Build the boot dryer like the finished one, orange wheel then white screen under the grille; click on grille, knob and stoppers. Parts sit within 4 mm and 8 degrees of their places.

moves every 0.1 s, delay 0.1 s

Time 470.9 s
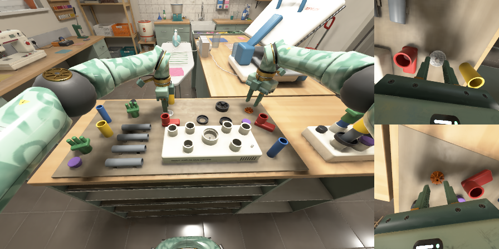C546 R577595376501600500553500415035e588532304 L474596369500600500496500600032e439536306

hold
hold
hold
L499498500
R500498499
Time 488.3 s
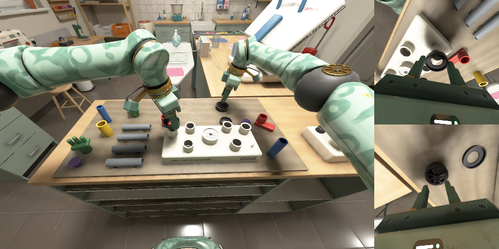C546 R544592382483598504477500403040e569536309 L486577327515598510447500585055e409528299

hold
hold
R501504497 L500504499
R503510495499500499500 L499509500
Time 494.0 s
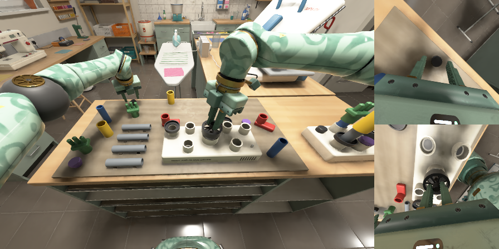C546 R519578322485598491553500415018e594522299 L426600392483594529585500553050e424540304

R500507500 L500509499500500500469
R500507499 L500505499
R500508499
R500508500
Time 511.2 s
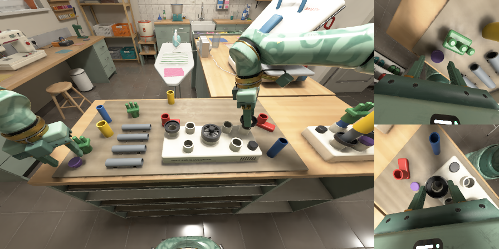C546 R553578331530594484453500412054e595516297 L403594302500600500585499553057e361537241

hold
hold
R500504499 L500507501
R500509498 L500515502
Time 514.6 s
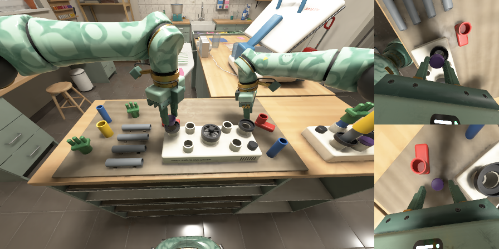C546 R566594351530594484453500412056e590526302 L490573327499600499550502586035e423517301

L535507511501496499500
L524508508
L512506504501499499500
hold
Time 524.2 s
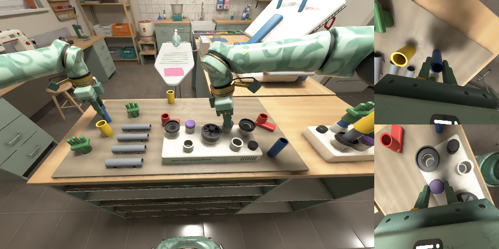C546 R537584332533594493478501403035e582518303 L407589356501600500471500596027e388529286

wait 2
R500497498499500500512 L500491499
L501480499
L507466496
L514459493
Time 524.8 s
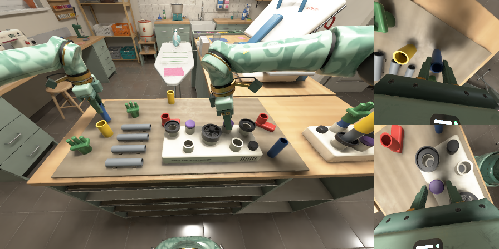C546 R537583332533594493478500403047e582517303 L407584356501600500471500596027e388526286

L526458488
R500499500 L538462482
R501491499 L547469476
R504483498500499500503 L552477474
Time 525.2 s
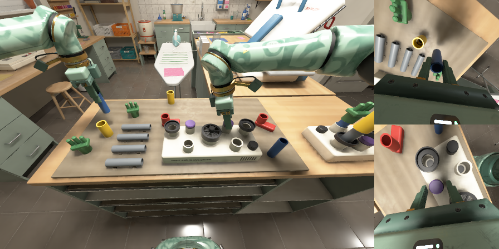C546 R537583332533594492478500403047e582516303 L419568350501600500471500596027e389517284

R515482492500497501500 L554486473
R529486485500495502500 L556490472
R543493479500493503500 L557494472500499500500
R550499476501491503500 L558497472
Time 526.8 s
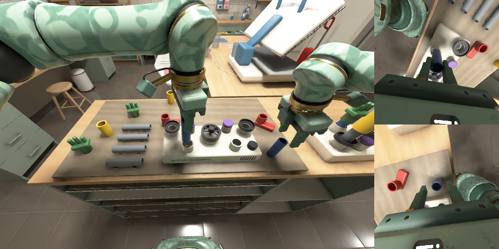C546 R578580312526597501503500400050e623519271 L500566310500600500470500595027e428515301

R499499499
hold
L500501500
L499504500
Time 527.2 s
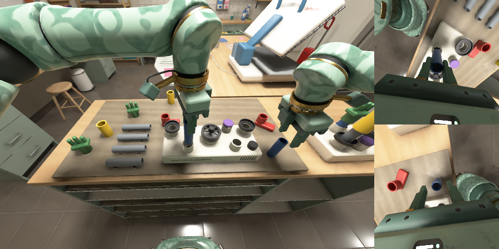C546 R578580312526597501503500400050e623519271 L500566310500600500470500595027e428515301

L498507500
L498508500
L499509499
L500510499
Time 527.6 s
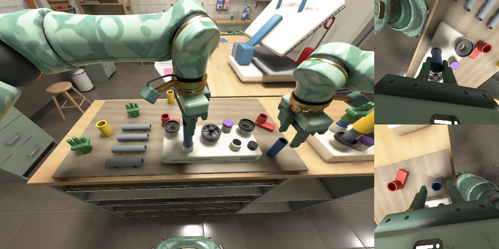C546 R578580312526597501503500400050e623519271 L500569310500600500470500595027e428517302

L500511499
L500513500
L500514500500501500500
L500513499
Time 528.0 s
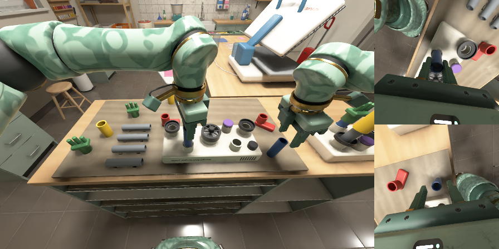C546 R578580312526597501503500400050e623519271 L500574310500600500470500596027e428521303

L499510499
L499506499
hold
hold
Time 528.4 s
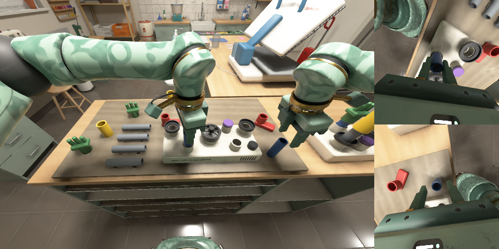C546 R578580312526597501503500400050e623519271 L500577310500600500471500596027e427522303

L500501500500500500511
hold
hold
hold
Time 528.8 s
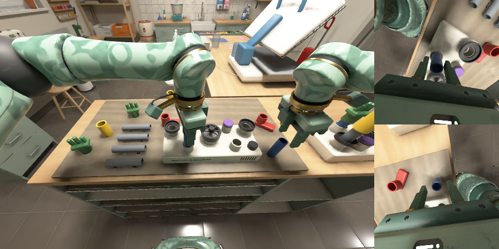C546 R578580312526597501503500400050e623519271 L500578310500600500471500596038e427522303

hold
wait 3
L500495499
L500486499
L497477500
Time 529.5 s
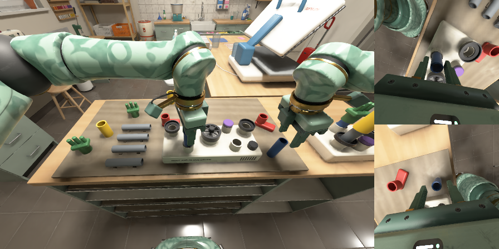C546 R578580312526597501503500400050e623519271 L500575310500600500471500596038e427521302

L493472500500500499500
L482475501501501496504
L465483503501503491500
L450491504502504487500
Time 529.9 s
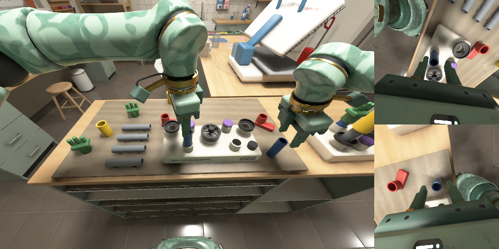C546 R578580312526597501503500400050e623519271 L492566311506600501473501596042e416517299

L443496505502505484500
L442498505503506482500
L442500505503507480500
L442505504503507480500
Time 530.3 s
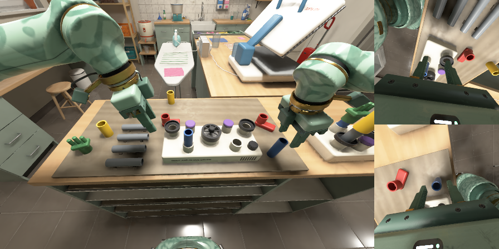C546 R578580312526597501503500400050e623519271 L468565313532595504482502598042e385528284

L444514504503507480500
L450525504503507480500
L459537504503506481500
L471543502502505484500
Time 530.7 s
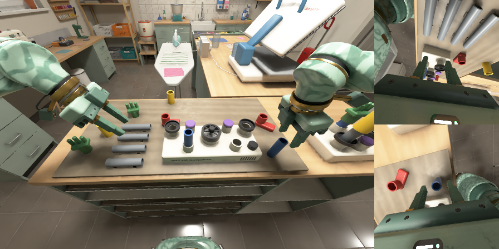C546 R578580312526597501503500400050e623519271 L448574315558581504492501600042e367542261

L483543500502504488500
L492536500502503491500
L497528500501502494500
L499518499501502497500
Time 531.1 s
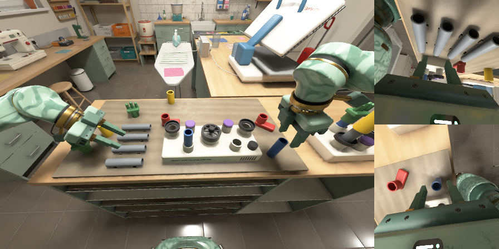C546 R578580312526597501503500400050e623519271 L443590316570571502497500600042e365548254

L500508499
L500501499500500500500
L500499500
hold
L500503501
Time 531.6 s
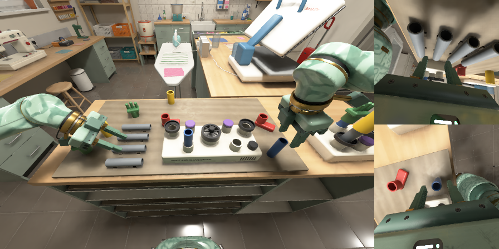C546 R578580312526597501503500400050e623519271 L443592316571571502498499600042e365548253

L500509502
L500515502499499500500
L500518501
L500518500
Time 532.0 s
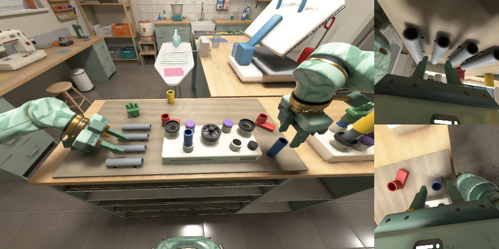C546 R578580312526597501503500400050e623519271 L443597317571571502497500600042e365550254

L500514499
L500509499
hold
hold
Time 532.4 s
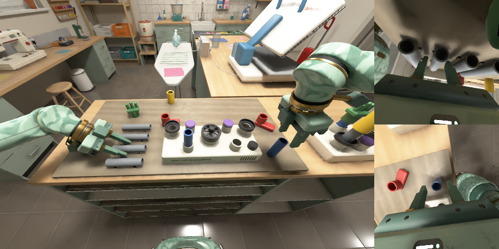C546 R578580312526597501503500400050e623519271 L443602317571571502497500600042e366552255

L499499500500500500480
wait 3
L500499499500500500494
hold
hold
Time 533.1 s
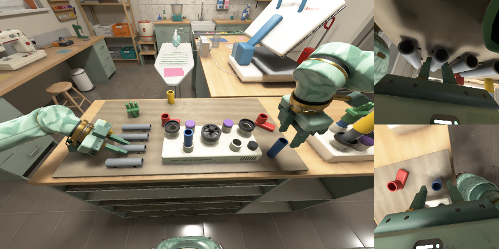C546 R578580312526597501503500400050e623519271 L443601317571571502497500600027e366552255

hold
L501490500
L500480500501500501500
L500470500502502504500
L500463500503504509500
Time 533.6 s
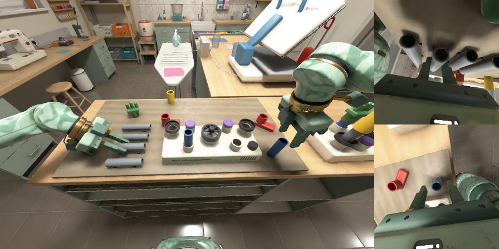C546 R578580312526597501503500400050e623519271 L442596317570572503497500600027e365549254

L501456501506507517500
L502453501509510523500e509473524
L506453503510511527500
L510456504511511528500
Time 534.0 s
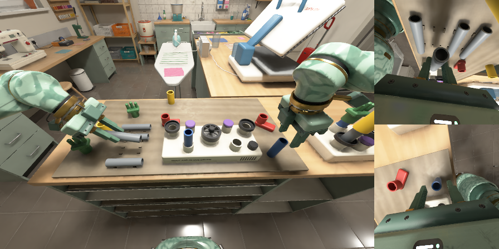C546 R578580312526596501503500400050e623519271 L443578317549587504509490599027e369539263

L516461505511512528500
L520467506511512528500
L526473507510512529500
L530479508511511529500
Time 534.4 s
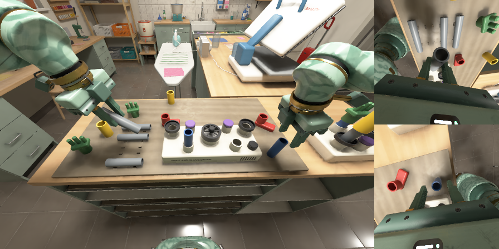C546 R578580312526596501503500400050e623519271 L450563319512598513531483594027e384522280

L534486508511511528500
L537491509511512527500
L540495509511512527500
L542497510511512527500
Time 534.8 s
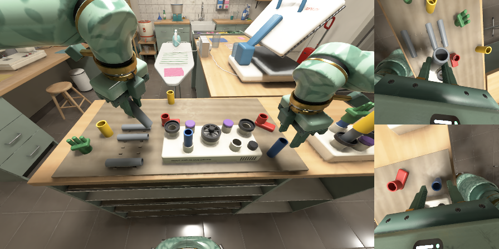C546 R578580312526596501503500400050e623519271 L464558323476593529552487584027e411504291

L543499509510511525500
L541501508509509522500
L531504506507507515500
L521507504504505510500
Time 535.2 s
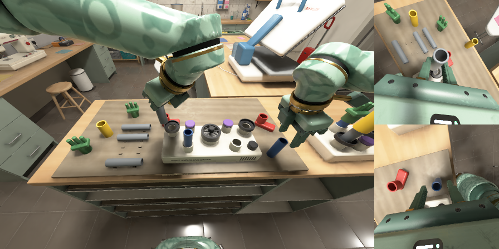C546 R578580312526596501503500400050e623519271 L481558327451575545566497575027e441497292

L510505502
hold
hold
hold
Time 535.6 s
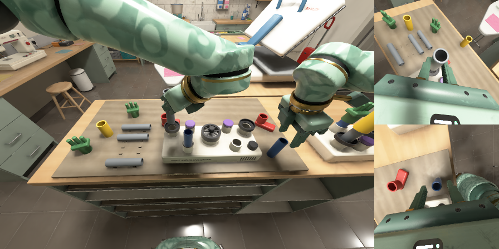C546 R578580312526597501503500400050e623519271 L485560328448571548568500573027e445497292

L500500499
hold
L500500499
L500500499
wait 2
R500506500 L500505499
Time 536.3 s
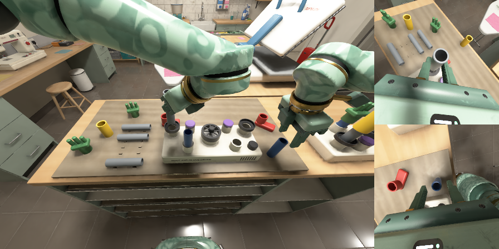C546 R578580312526597501503500400050e623519271 L485560328449571548568500573027e445497293

R501514501499500500500 L500511499499500499500
R501520500 L500513500
R500522500 L499512500499500499500
R499518499 L499510499
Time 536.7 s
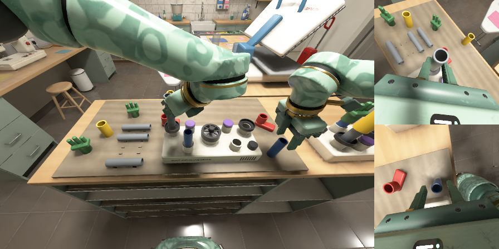C546 R578586312526596500503499400050e623522273 L485565328449572547568500573027e445500294

R499513499500500500473 L500509499
R500506500 L500510499
L500512500
L499514500
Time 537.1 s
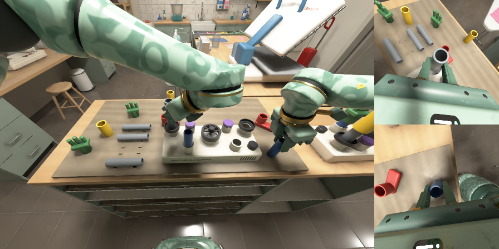C546 R578591313526596500503499400027e623524274 L485569327450572547568500573027e445503296

L500514499e500511506
R500500499500500500495 L500513499
L500511499
L500506500
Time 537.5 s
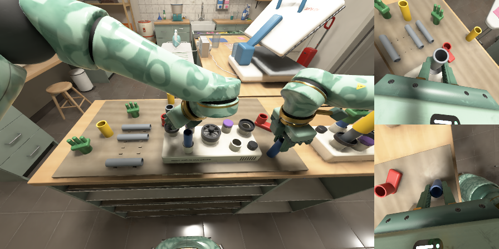C546 R578591313526596500503499400027e623524274 L485575328450572547568500573027e446507298

hold
hold
L499501500500500499511
hold
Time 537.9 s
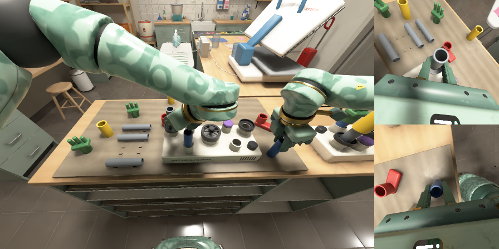C546 R578591313526596500503499400027e623524274 L485576328449572547568500573027e446507298

hold
hold
L500499499
hold
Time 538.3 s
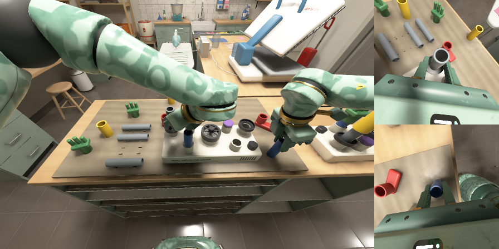C546 R578591313526596500503499400027e623524274 L485576328450572547568499573038e446508298

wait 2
L503496497
L507489493
R500495500 L511481489
R500487500 L513475487
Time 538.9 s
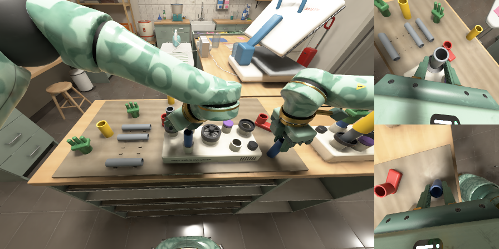C546 R578591313526596500503499400027e623524273 L487573326450573547568499573038e448505297

R499477500 L503470490499498499521
R497467499 L485465497498496497500
R492459499500499499500 L465467504497494495500e458484493
R484454500 L451475508496493493500
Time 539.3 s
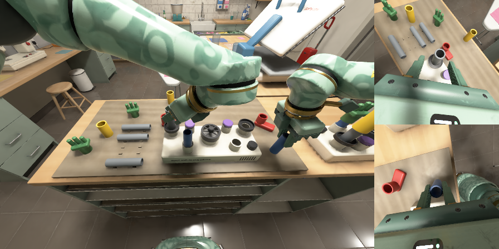C546 R577581313526597500503499400027e622518272 L485560323450575544566499575059e440497293

R474456500 L444485510496491493500
R463465499 L442491510496490493500
R454478499 L442496509495490492500
R448490499 L441499509495490491500e443512487
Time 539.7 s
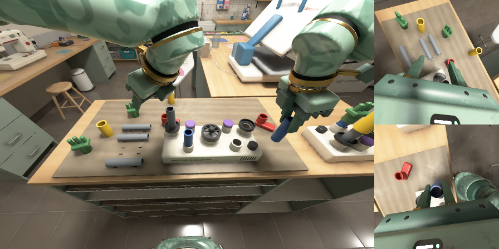C546 R568565313527596500504499400027e616510276 L465555327454581535557497582059e422496290

R450499499501500501500 L441502510495490492500e447515485
R456504499 L441506510495490492500
R466507499 L443512509496490492500
R477510500 L446518509496490492500
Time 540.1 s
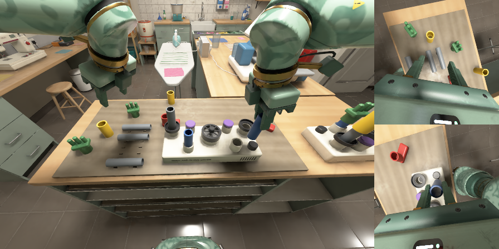C546 R546564312527596501504500400027e599506290 L438556332462590521543497590059e395504282

R487509500 L450527508496490493500
L457536507496491493500
R499501500 L468542505497492494500
L480544502497493495500
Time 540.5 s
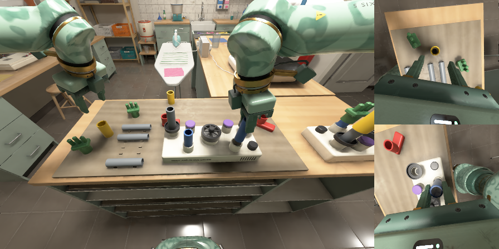C546 R541567313526597501504500400027e596508292 L418569335470595511530498596059e383515277

L489538501498495496500
L496529500499497497500
L499518499
L500508499
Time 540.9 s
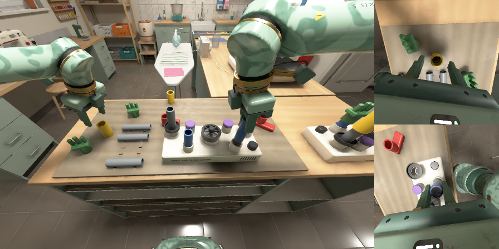C546 R541567313526597501504500400027e596508292 L414584336474596506523500597059e381523278

hold
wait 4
L501498500
hold
hold
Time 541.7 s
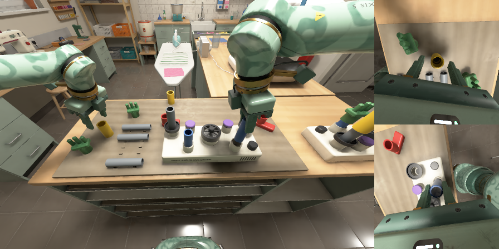C546 R541567313526597501504500400027e596508293 L414585336474596507523499597059e381523278

hold
R500504499499500500500 L500507501
R501508500 L501515502499499499500
R501510500 L501521502
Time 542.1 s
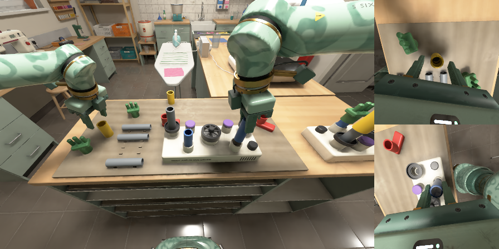C546 R541568313526597500504499400027e596509293 L414586336475596506523500597059e381525279

R500509500 L500522501
R500509499 L500518499
R500510499500500501500 L500513499500500500473
R501513499
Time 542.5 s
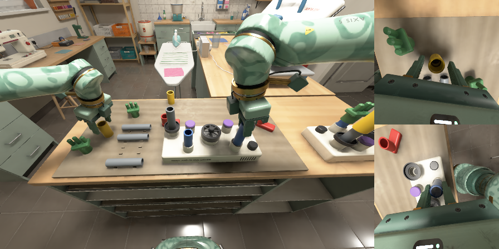C546 R541572313526597500504499400027e597511294 L414595337475597505522500598058e381528280

R501515499 L501502500
R500514499
R500511499
R500506499 L500501500500500500494
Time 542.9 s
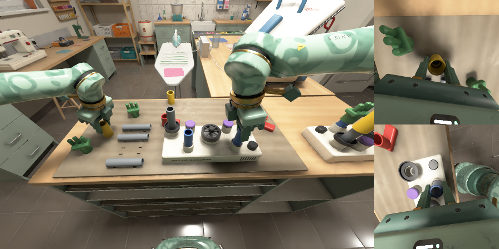C546 R541578313525597501504500400027e597515296 L414596337475597505522500598036e381529280

hold
hold
R501500499499500500511 L500491500
L501479500
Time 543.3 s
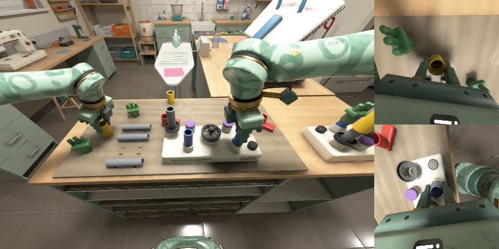C546 R541579313525597500504499400027e597515296 L414595337475597505522501598036e381528280

R501500499 L502465499
L503455498
L507446499500500500500
R499498500 L512441499
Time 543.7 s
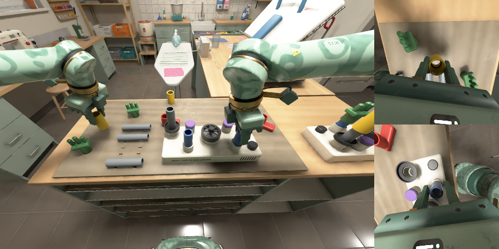C546 R541579313525597500504499400038e597515296 L415577337475597506522500597036e382519278

R497490500 L519441497
R496481499 L525444496
R496473499 L535450494
R500468500500501501500 L544458493
